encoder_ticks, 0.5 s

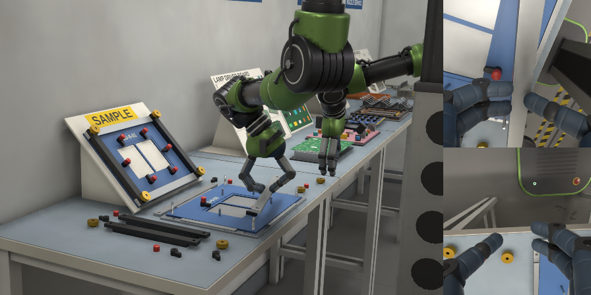R joints -22 -39 111 -37 -88 -64, 184 -252 82, 0 0 -100, -4 100 0, 32, tips 0 -25 145, 12 24 146, -12 24 146. L joints -39 -3 82 34 -107 54, 264 -10 64, -7 1 -100, -97 -22 6, 10, tips 0 15 128, 12 -12 129, -12 -12 129. Torso joints 825. Base. Camera -227 1228 468, 43 -88 -22, -89 -45 3
1802,1605,3312,1623,1048,1321,32,0,-25,145,12,24,146,-12,24,146,1604,2011,2984,2432,828,2666,10,0,15,128,12,-12,129,-12,-12,129,825,0,0,2048

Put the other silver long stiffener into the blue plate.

1802,1605,3312,1623,1048,1322,32,0,-25,146,12,24,147,-12,24,146,1501,2077,2875,2424,838,2595,0,0,-4,115,12,2,121,-12,2,122,825,0,0,2048
